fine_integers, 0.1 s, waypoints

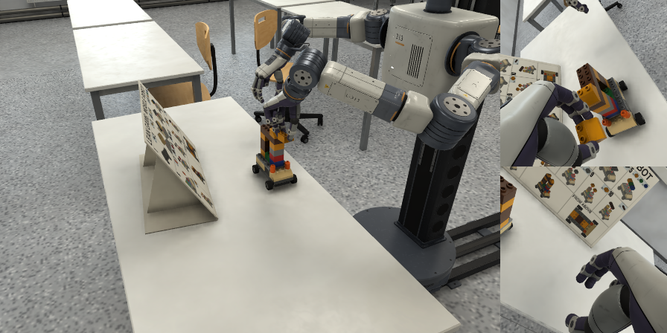R 510 -210 923, 0 0 -100, 100 -2 0, 43, tips 15 17 124, 24 76 126, 7 76 125, -10 40 66, -21 39 60. L 610 102 951, 4 9 -100, -14 99 8, 26, tips 15 -26 124, 24 -67 125, 7 -67 125, -10 -41 57, -22 -41 52. Base. Camera 1066 959 1455, -32 -78 -53, -92 39 -2
50972,-21014,92339,-22395,-22029,-4,4340,1474,1743,12438,2378,7582,12584,652,7585,12541,-973,4032,6594,-2114,3897,5957,60966,10226,95072,-2179,30873,1348,2561,1496,-2620,12380,2407,-6665,12526,727,-6698,12519,-983,-4148,5657,-2166,-4074,5171,0,0,0

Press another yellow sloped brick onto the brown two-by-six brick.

50946,-21007,92316,-22396,-22029,-6,4347,1475,1671,12436,2374,7577,12586,655,7621,12539,-975,4034,6549,-2091,3890,5961,60764,7028,97751,-7817,30077,1406,1137,1816,-5719,11208,2159,-4969,11991,597,-5073,11877,-998,-4123,5694,-2129,-4071,5180,-83,0,0
